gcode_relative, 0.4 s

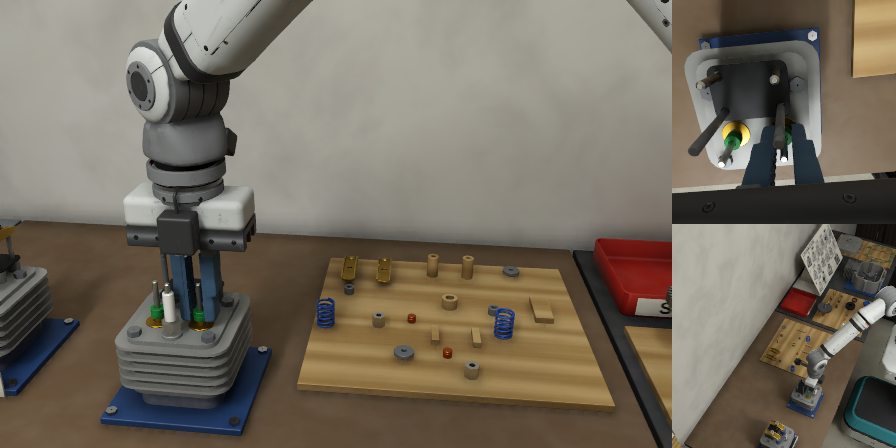R 419 491 111, 1 0 -100, 0 -100 0, 13. Base. Camera -137 285 450, 91 12 -40, 13 -99 0

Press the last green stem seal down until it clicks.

G91 G1 X0.0 Y0.0 Z0.0 A0.0 B0.0 C0.0 S27.7
